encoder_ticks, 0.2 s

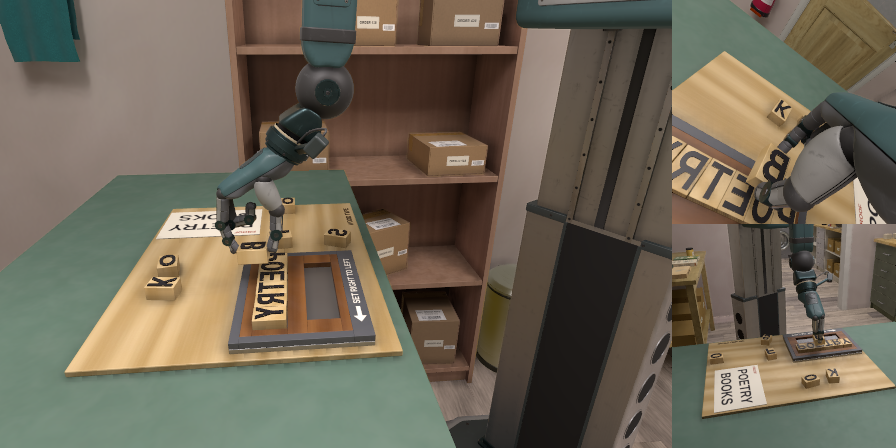R joints 27 68 108 -32 10, 512 -209 85, 3 11 -99, 81 -58 -4, 25, tips 15 17 124, 15 70 125, 7 44 66. Torso joints 931. Base. Camera 734 325 359, -52 -76 -39, -82 57 0
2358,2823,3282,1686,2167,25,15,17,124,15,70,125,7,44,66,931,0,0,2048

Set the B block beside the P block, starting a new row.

2376,2812,3369,1636,2112,10,16,24,123,16,62,125,7,44,66,931,0,0,2048
